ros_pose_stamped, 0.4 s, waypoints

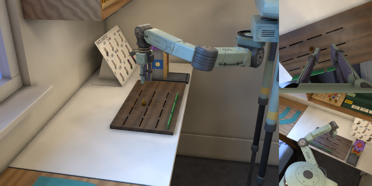R 731 84 131, 0 0 -100, -33 -94 0, 32. Base. Camera 410 1566 770, 21 -88 -43, -98 -22 -3
pose: {position: {x: 0.7307, y: 0.0844, z: 0.1314}, orientation: {x: 0.986, y: -0.168, z: 0.000, w: 0.002}}
gripper: {position: 0.0317}
base: {forward: 0.0000, left: 0.0000, turn_left: 0.000}

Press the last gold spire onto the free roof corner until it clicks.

pose: {position: {x: 0.7236, y: 0.1632, z: 0.0821}, orientation: {x: 0.964, y: -0.266, z: 0.001, w: 0.001}}
base: {forward: -0.0001, left: 0.0000, turn_left: 0.000}
